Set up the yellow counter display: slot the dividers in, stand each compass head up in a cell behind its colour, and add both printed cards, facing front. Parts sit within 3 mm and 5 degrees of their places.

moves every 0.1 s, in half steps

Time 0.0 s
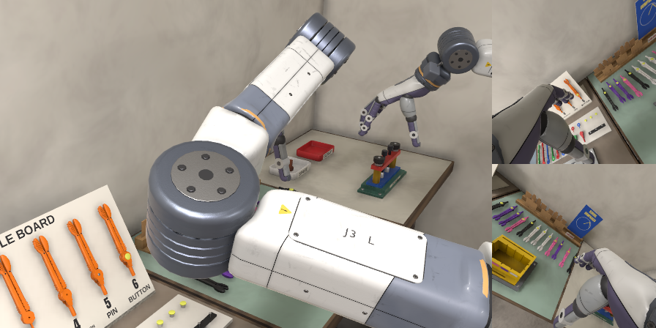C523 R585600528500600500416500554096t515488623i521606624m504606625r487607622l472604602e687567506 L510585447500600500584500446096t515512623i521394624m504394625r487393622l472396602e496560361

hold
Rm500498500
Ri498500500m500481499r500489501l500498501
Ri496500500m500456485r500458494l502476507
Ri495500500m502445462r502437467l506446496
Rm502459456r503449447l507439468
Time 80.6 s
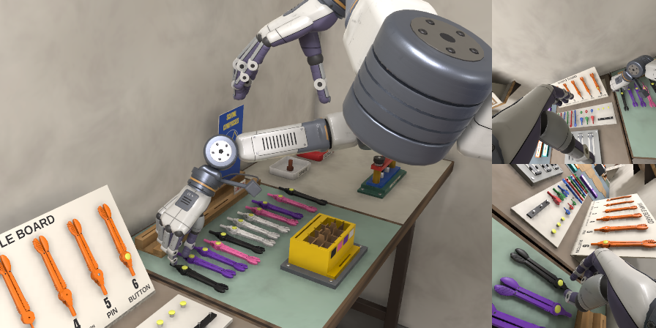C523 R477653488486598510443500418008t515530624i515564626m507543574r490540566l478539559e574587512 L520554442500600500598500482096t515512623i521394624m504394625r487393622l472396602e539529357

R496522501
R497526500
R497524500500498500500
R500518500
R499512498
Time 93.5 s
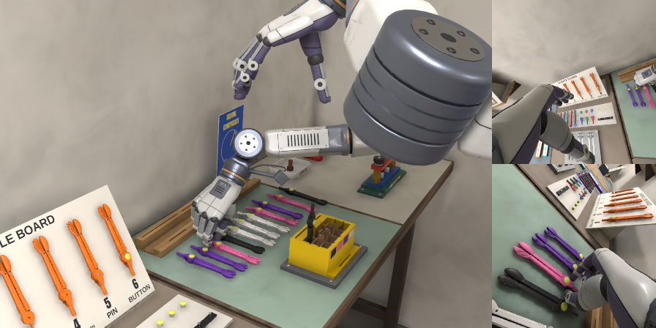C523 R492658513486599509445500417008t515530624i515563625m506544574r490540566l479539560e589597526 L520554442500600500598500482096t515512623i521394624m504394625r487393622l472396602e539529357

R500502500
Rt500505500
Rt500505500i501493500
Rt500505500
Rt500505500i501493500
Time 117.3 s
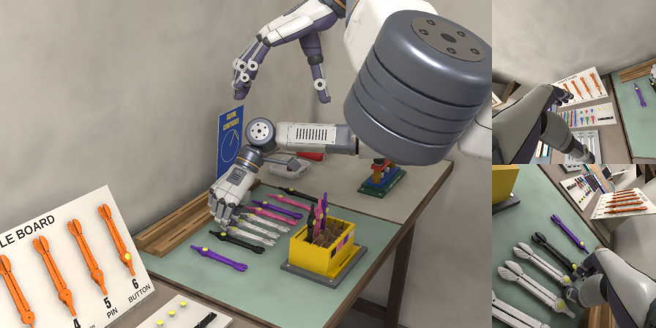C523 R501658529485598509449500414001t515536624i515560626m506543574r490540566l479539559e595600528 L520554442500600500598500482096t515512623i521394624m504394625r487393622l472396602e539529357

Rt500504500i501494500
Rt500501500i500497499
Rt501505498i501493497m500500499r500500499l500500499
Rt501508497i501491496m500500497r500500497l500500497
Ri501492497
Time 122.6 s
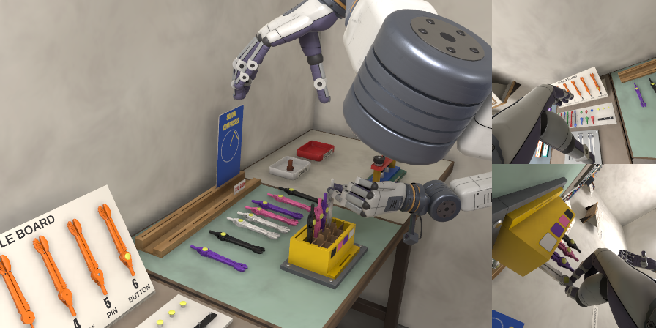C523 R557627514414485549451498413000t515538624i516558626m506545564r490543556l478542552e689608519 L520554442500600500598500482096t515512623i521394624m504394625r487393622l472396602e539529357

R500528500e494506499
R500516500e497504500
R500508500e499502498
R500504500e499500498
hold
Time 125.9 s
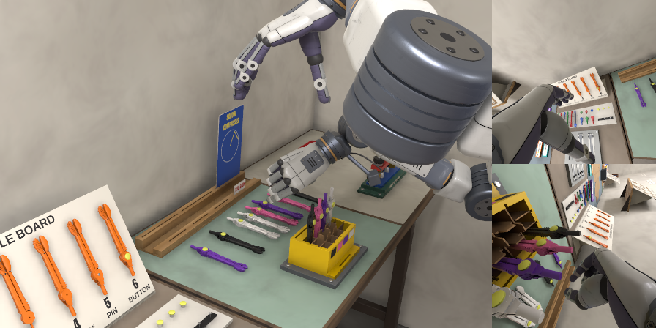C523 R523632514446574540443503418003t514533625i515561625m506543574r490540566l479539560e635625515 L520554442500600500598500482096t515512623i521394624m504394625r487393622l472396602e539529357

R402556526475496466500e374468513
R407558525475496466500e375460509
R415558523475496466500e378452502
R422554522474496465500
R436548519478496466500
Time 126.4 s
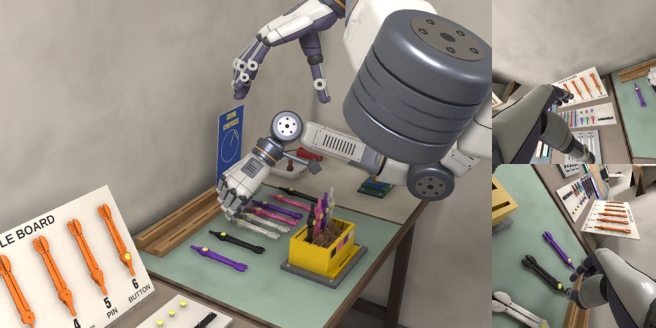C523 R501647520470593519447500415003t514533625i515561625m506543574r490540566l479539560e604614518 L520554442500600500598500482096t515512623i521394624m504394625r487393622l472396602e539529357

R447540515480498470500
R466528509487500477500
R487514506493500488500
hold
hold
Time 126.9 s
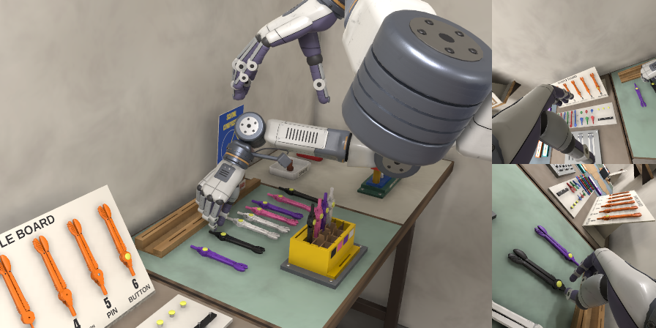C523 R494652521486599509448500415003t514533625i515561625m506543574r490540566l479539560e588603517 L520554442500600500598500482096t515512623i521394624m504394625r487393622l472396602e539529357

hold
hold
hold
R498512501t501496500i500503500
R500522503
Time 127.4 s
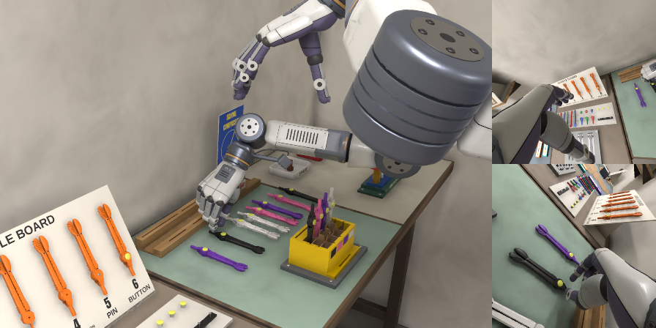C523 R494654522485599509448500415006t515532625i516562625m506543574r490540566l479539560e589603517 L520554442500600500598500482096t515512623i521394624m504394625r487393622l472396602e539529357

R500528503
R500524503t500499500
R498518501
R500512500
hold
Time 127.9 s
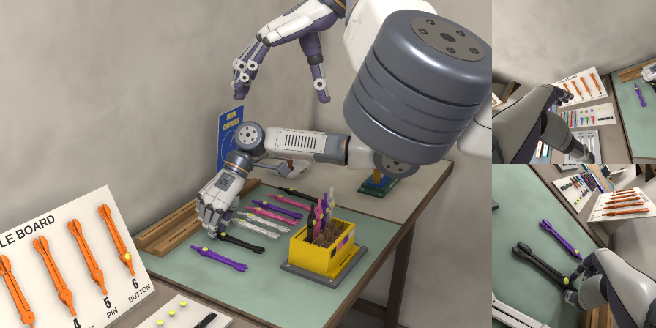C523 R494658522485598509448500415009t515530625i516564625m506543574r490540566l479539560e588602516 L520554442500600500598500482096t515512623i521394624m504394625r487393622l472396602e539529357

hold
hold
Rt500506500i500497501
hold
Ri500495500
Rt500505500i500493500
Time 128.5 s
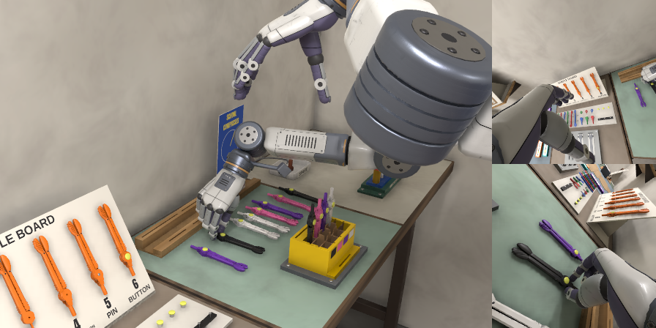C523 R494658522485598509448500415002t515535625i515561626m506543574r490540566l479539560e588602516 L520554442500600500598500482096t515512623i521394624m504394625r487393622l472396602e539529357

Rt500505500i501493500
Rt500505500i501492499
Rt500502499
Rt501506497i502489496m500500498r500500498l500500498
Rt501508497i502488496m500500497r500500497
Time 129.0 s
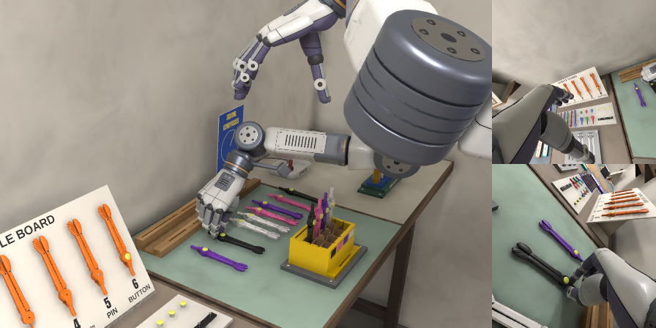C523 R494658522485598509448499415000t515537624i516557626m506543573r490540565l479539559e588602516 L520554442500600500598500482096t515512623i521394624m504394625r487393622l472396602e539529357

Rt501510497m500500497l501500497
Rm500500497r500500497
R503502503m500500497r500500497l501501497
R501496502501500502500m500500497
R506480492506500511500m500500497r500500497l500500498
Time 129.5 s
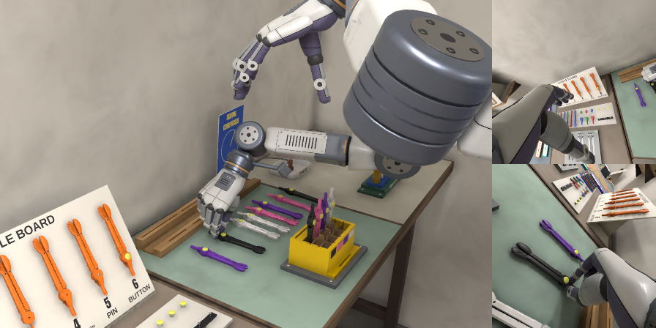C523 R494658522484598509448500415000t515538624i516557626m506544568r490540561l479540555e588603516 L520554442500600500598500482096t515512623i521394624m504394625r487393622l472396602e539529357

R512462477512500521500m500500497l500500498
R524446463518498532500
R530436452519498536500m500500497r500501498l500501498
R537430444519496539500
R540426439517496540500
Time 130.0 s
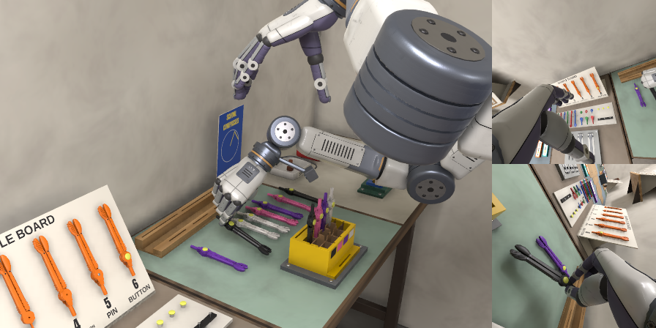C523 R500643512458588523449498414000t515538624i516557626m506544564r490541558l479541552e606616515 L520554442500600500598500482096t515512623i521394624m504394625r487393622l472396602e539529357

R549426437517496540500m500501499r500501499l500501499
R556430436519498539500e585542475
R565436437520498540500e591540470
R570442440519498539500e594534467
R575446447519498539500
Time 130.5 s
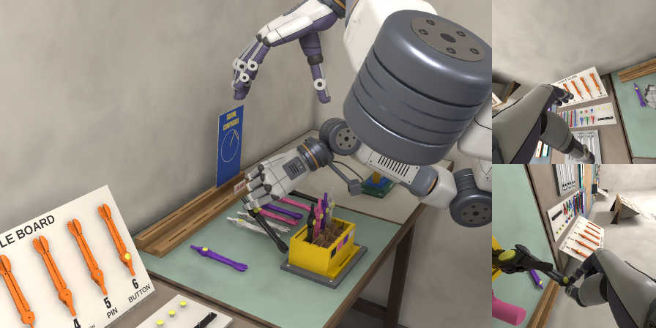C523 R512628499434567534452496412000t515538624i516557626m506545564r490542557l478541551e628626509 L520554442500600500598500482096t515512623i521394624m504394625r487393622l472396602e539529357

R579450451519500539500
R581458457519502539500
R582464464520502538500e617508456
R581470473522504536500e620498457
R578474478522504536500e619488462
